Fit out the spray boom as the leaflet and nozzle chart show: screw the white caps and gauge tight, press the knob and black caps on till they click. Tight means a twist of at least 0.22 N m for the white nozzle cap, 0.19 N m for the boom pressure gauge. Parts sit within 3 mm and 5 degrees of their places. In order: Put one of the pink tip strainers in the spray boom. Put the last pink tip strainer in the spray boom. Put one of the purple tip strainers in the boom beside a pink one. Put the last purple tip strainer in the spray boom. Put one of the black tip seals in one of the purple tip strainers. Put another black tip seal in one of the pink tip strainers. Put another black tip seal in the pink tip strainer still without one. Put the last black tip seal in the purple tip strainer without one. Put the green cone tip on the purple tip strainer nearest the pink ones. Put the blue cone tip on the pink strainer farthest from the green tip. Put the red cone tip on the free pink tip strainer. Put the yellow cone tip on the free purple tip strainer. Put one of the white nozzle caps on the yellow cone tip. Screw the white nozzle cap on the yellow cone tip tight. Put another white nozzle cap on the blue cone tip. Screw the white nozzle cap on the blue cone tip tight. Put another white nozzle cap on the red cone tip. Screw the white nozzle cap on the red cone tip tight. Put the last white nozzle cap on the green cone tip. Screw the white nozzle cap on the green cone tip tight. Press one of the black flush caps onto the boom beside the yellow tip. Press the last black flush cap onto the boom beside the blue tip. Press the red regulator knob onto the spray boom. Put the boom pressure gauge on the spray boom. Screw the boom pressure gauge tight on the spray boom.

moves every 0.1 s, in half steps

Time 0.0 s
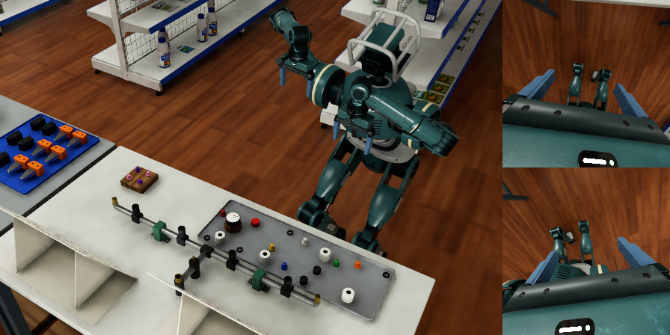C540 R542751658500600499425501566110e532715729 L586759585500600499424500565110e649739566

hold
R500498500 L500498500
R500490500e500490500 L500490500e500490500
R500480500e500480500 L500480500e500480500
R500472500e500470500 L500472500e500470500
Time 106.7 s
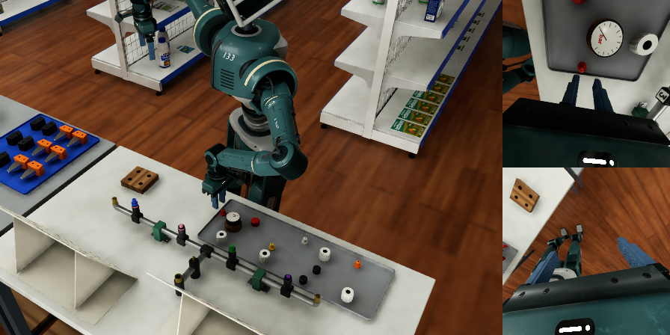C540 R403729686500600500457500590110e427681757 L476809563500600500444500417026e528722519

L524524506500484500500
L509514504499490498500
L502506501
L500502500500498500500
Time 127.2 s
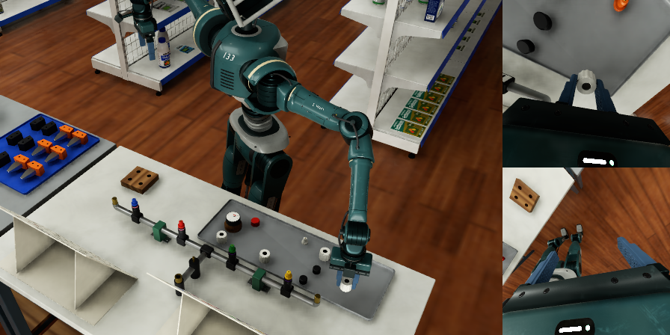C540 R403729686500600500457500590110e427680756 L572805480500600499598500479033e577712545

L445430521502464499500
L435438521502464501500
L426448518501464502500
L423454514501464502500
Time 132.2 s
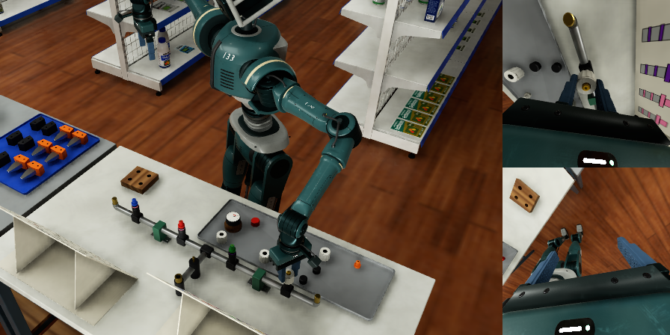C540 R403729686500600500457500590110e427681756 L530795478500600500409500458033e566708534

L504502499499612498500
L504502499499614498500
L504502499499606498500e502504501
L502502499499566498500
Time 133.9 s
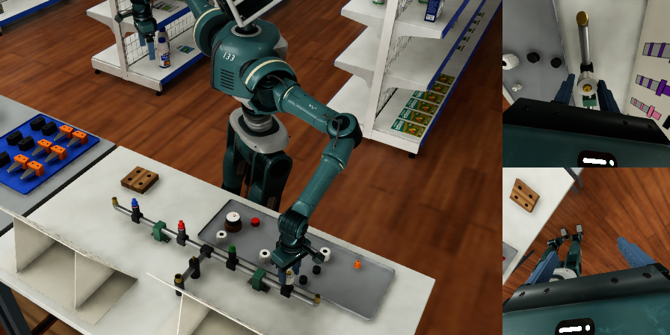C540 R403729686500600500457500590110e427681756 L531796477500600500432500427042e566709535

L499500498500390500500
L500500500500390500500e499504498
L500500500500392500500
L500500500500394500500
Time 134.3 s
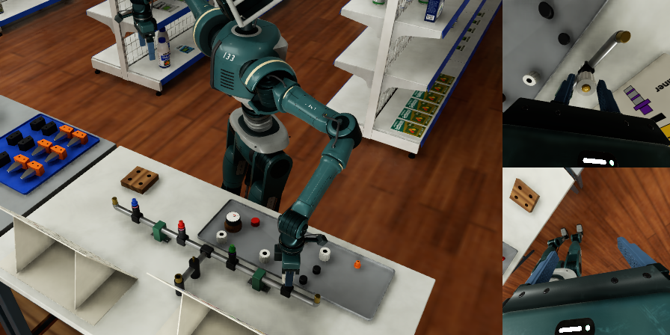C540 R403729686500600500457500590110e427681756 L530796477500600500506500400042e566709534

L500500500500392500500
L498500501500392500500
L501500502500392500500e502500501
L500500500500392500500
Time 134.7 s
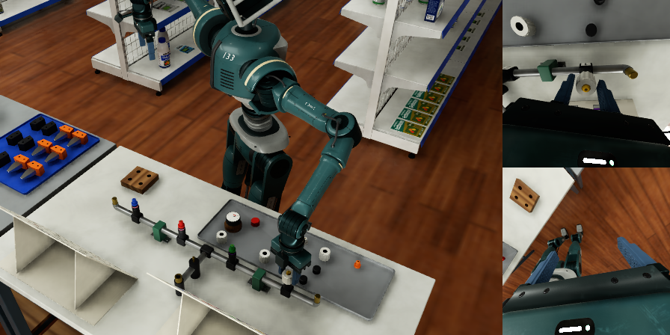C540 R403729686500600500457500590110e427680756 L530796478500600500569500428042e566708534

L500500500500392500500
L500500500499392498500
L500500500499392498500e503500503
L500500500498392501500
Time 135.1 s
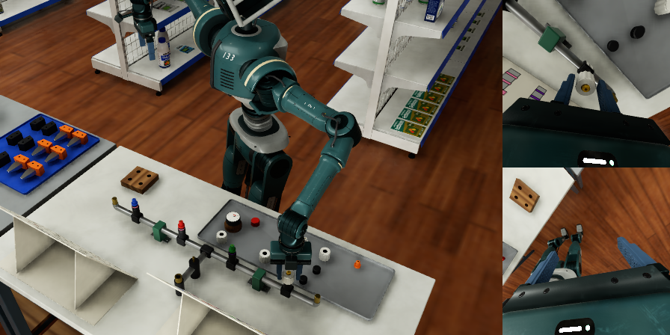C540 R403729686500600500457500590110e427680757 L530796477500600500600500509042e565707534

L500500500498392501500
L500500500500392500500
L500500500500392500500e497500497
L500500500500392500500
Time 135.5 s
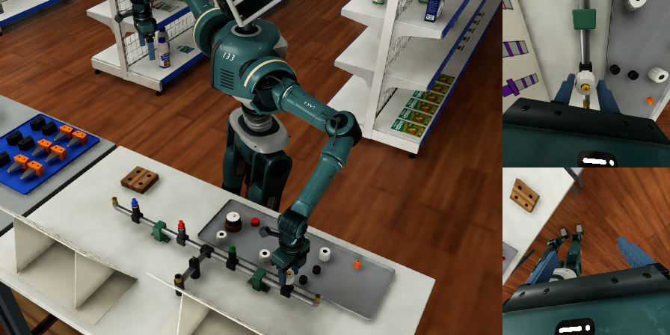C540 R403729686500600500457500590110e427680757 L530796477500600500563500578042e565707534

L500500500500392500500
L500500500500392500500e500500500
L500500500500400500500
L500500500500436500500
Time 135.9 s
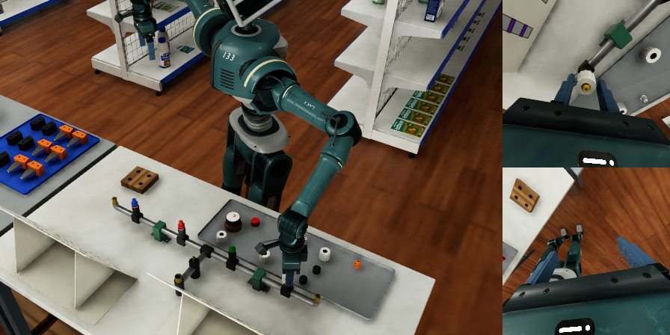C540 R403729686500600500457500590110e427680756 L530796477500600500494500600042e565706534

L500500500500476500500
hold
L500500500500500500479
hold
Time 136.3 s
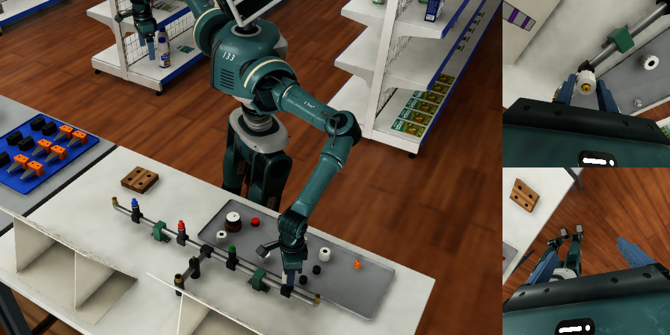C540 R403729686500600500457500590110e427680757 L530796477500600500489500599035e565706534

hold
hold
L501500502500508500500
L501500502500544500500
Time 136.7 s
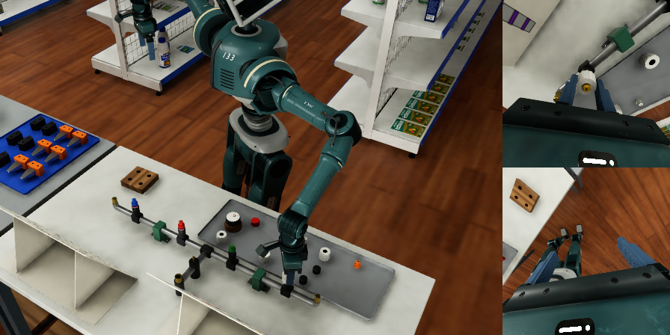C540 R403729686500600500457500590110e427680757 L530796477500600500495500600033e565706534

L501500502502584499500
L501500502502606499500e502506501
L501500502500610500500
L501500502502608499500
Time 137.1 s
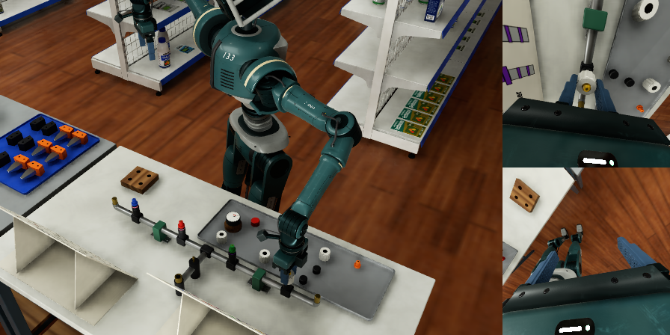C540 R403729686500600500457500590110e427680757 L530796477500600500565500576033e565707534

L501500502502608499500
L501500502500608500500e502508499
L501500504502610499500
L501500504502608499500
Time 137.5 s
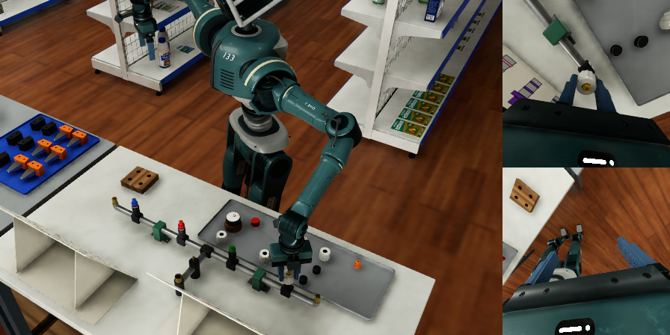C540 R403729686500600500457500590110e427681757 L530796477500600500599500515033e566707534

L503500503500608500500
L503500503502608499500
L503500503501608498500e502506501
L503500503499608498500
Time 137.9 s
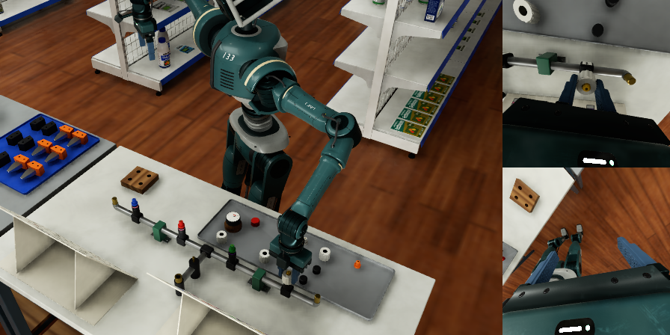C540 R403729686500600500457500590110e427681756 L530796477500600500574500432033e566708534

L503500503499608498500
L505500503499608498500
L504500501499610498500e502504501
L504500501499610498500
